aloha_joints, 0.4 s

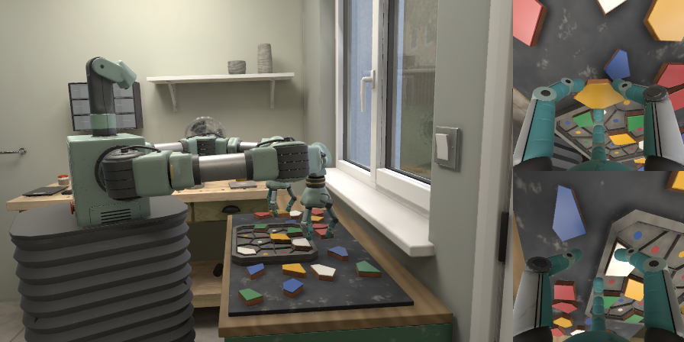R joints 94 28 -99 75 -116 101 57, 595 -178 73, 0 0 -100, -75 66 0, 55, tips 0 -36 147, 31 18 147, -31 18 147. L joints 91 13 -93 57 -122 106 -11, 629 96 78, 0 0 -100, 93 -38 0, 48, tips 0 32 146, 27 -16 146, -29 -17 146. Torso joints 329. Base. Camera -81 -1079 456, 46 87 -16, 88 -47 -4
[1.584, 0.227, -1.625, 1.003, -2.125, 1.851, -0.200, 0.34, 0.000, 0.032, 0.146, 0.027, -0.016, 0.146, -0.029, -0.017, 0.146, 1.632, 0.481, -1.724, 1.302, -2.029, 1.758, 0.993, 0.39, 0.000, -0.036, 0.147, 0.031, 0.018, 0.147, -0.031, 0.018, 0.147, 0.329, 0.000, 0.000, 0.000]

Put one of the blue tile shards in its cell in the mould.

[1.586, 0.021, -1.656, 0.810, -2.080, 1.827, -0.461, 0.24, 0.000, 0.021, 0.143, 0.013, -0.009, 0.141, -0.015, -0.009, 0.141, 1.608, 0.493, -1.752, 1.092, -1.995, 1.724, 0.738, 0.40, 0.000, -0.037, 0.147, 0.031, 0.018, 0.147, -0.031, 0.018, 0.147, 0.329, 0.000, 0.000, 0.000]
